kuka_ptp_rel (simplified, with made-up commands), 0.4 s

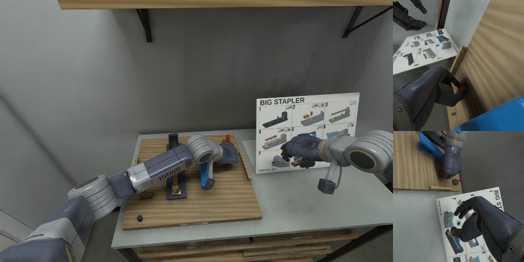R joints 73 93 -95 107 78 -42 -18, 519 -280 152, 32 -27 -91, 64 77 0, 29, tips 15 25 124, 24 69 126, 6 68 125, -10 41 66, -21 39 60. L joints 14 56 -73 76 43 -49 -33, 587 -60 40, 51 9 -85, -17 99 0, 0, tips 15 -36 124, 16 -59 125, 6 -44 71, -10 -40 62, -21 -39 57. Torso joints 561. Base. Camera 118 7 610, 75 8 -66, 10 -100 0

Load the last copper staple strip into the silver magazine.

L: PTP_REL {A1 0.00, A2 0.13, A3 0.08, A4 0.18, A5 0.04, A6 -0.23, A7 0.09}
L: GRIP(0.0)
L: SET_middle({middle_x 0.1, middle_y -0.2, middle_z -2.5})
L: SET_ring({ring_x 0.1, ring_y 0.2, ring_z -2.4})
L: SET_little({little_x -0.6, little_y -0.1, little_z -1.3})
